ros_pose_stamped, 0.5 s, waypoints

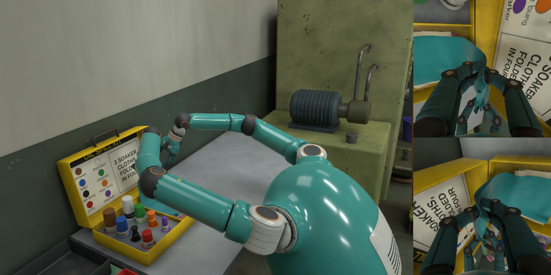R 698 -59 1013, 43 31 -85, -89 0 -45, 0, tips 0 -8 145, 12 5 148, -12 2 146. L 699 39 1014, 45 -14 -88, 89 1 46, 0, tips 0 5 146, 12 -6 147, -12 -5 147. Base. Camera -200 894 1643, 52 -77 -37, -84 -53 -6
right_pose: {position: {x: 0.6978, y: -0.0592, z: 1.0125}, orientation: {x: -0.706, y: 0.653, z: -0.052, w: 0.270}}
right_gripper: {position: 0.0000}
right_thumb: {thumb_x: 0.0000, thumb_y: -0.0082, thumb_z: 0.1454}
right_index: {index_x: 0.0115, index_y: 0.0046, index_z: 0.1476}
right_middle: {middle_x: -0.0115, middle_y: 0.0016, middle_z: 0.1458}
left_pose: {position: {x: 0.6994, y: 0.0395, z: 1.0142}, orientation: {x: 0.694, y: 0.677, z: 0.117, w: 0.216}}
left_gripper: {position: 0.0000}
left_thumb: {thumb_x: 0.0000, thumb_y: 0.0055, thumb_z: 0.1460}
left_index: {index_x: 0.0115, index_y: -0.0062, index_z: 0.1470}
left_middle: {middle_x: -0.0115, middle_y: -0.0052, middle_z: 0.1470}
base: {forward: 0.0000, left: 0.0000, turn_left: 0.000}

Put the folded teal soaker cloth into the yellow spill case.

right_pose: {position: {x: 0.5990, y: -0.0522, z: 0.9543}, orientation: {x: -0.708, y: 0.667, z: 0.007, w: 0.232}}
right_thumb: {thumb_x: 0.0000, thumb_y: 0.0242, thumb_z: 0.1238}
right_index: {index_x: 0.0115, index_y: -0.0237, index_z: 0.1303}
right_middle: {middle_x: -0.0115, middle_y: -0.0217, middle_z: 0.1315}
left_pose: {position: {x: 0.6014, y: 0.0499, z: 0.9554}, orientation: {x: 0.700, y: 0.692, z: 0.078, w: 0.159}}
left_gripper: {position: 0.0005}
left_thumb: {thumb_x: 0.0000, thumb_y: -0.0278, thumb_z: 0.1220}
left_index: {index_x: 0.0115, index_y: 0.0205, index_z: 0.1316}
left_middle: {middle_x: -0.0115, middle_y: 0.0216, middle_z: 0.1309}
